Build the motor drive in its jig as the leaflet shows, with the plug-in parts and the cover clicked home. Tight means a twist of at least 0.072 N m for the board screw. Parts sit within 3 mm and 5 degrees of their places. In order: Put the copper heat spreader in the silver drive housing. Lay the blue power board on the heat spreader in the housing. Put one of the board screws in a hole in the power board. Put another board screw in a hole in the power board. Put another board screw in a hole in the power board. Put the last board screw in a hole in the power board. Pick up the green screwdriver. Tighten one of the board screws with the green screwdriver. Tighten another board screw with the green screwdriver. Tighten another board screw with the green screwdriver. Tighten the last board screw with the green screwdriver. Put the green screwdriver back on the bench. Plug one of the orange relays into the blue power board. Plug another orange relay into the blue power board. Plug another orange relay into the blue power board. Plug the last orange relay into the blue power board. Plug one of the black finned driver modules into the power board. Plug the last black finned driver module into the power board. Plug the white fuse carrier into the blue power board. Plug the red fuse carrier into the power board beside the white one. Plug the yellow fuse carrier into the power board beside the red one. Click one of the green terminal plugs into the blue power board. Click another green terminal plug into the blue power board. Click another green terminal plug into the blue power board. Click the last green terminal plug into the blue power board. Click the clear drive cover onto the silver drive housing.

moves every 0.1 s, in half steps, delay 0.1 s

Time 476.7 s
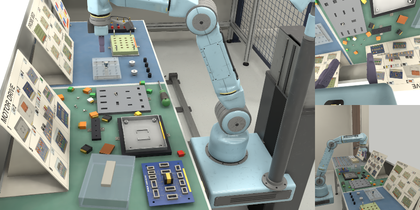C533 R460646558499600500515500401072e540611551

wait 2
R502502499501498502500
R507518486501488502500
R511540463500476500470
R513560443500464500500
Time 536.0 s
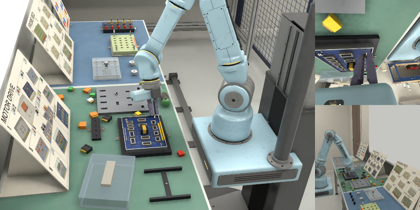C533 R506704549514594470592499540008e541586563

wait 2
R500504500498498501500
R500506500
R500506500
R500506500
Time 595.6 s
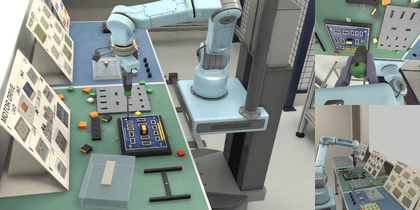C533 R479666546503600501456500590031e558605559

R493500494498396501500
R495500493498396501500
R498498494500396500500
R497498493500396500500
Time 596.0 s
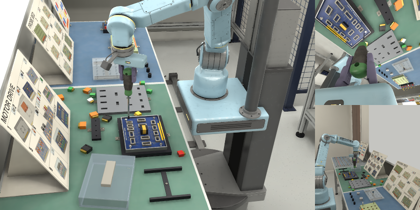C533 R478666545501600502402500522031e553598569

R499500492500396500500
R501500493500398500500
R503500492500396500500
R504500494500396500500e490490524
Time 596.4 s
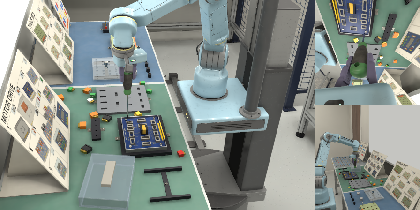C533 R478666543498600502416500446031e549593577

R504500494502396499500
R507498495502396499500
R507498497500396500500
R508500499500398500500
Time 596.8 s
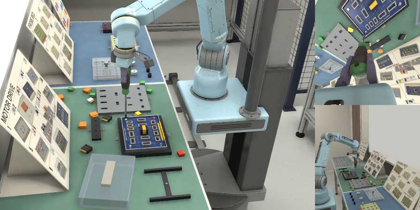C533 R479666542497600501480501402031e546591582

R506500500500396500500
R507500501500396500500
R508498503498396501500
R508498503500398500500e495494519
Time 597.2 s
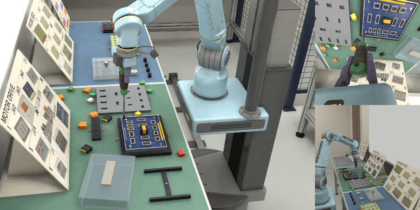C533 R480666542496600499548501412031e544589589

R504500505500398500500
R504500505500402500500
R502498506500418500500
R502500504500440500500
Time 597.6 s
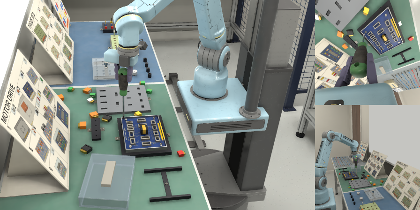C533 R481666543498600497597501478031e542588593

R501500502500468500500
R501500502498488501500
hold
hold
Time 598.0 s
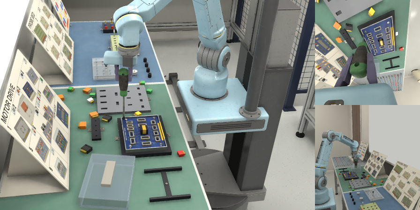C533 R482666544499600496600501499031e541587595

R500500500
R500502500
R500504500
R500506500
R500508500
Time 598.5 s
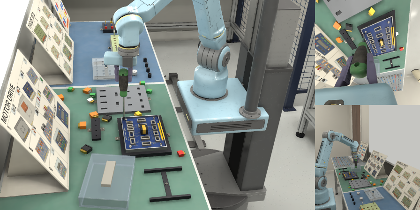C533 R482667544499600496600501499031e541587595

R500510500500506500500
R499506498500542500500
R498506494502580499500
R495506493502598499500e513506473
